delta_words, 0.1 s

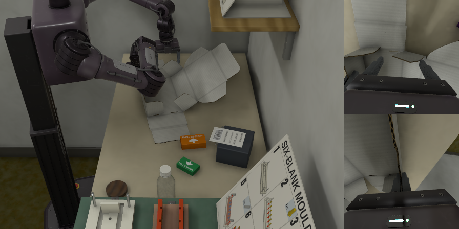R -181 1103 1624, -6 90 43, -98 3 -19, 3. L -40 1076 1721, 3 100 0, 98 -3 18, 97. Base. Camera 1174, -1 64 77, 100 2 0

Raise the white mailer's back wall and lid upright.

R right 4 down 3 cw 1 tipright 1 close 3 L left 26 up 2 near 4 tipleft 1 close 1 B500500500
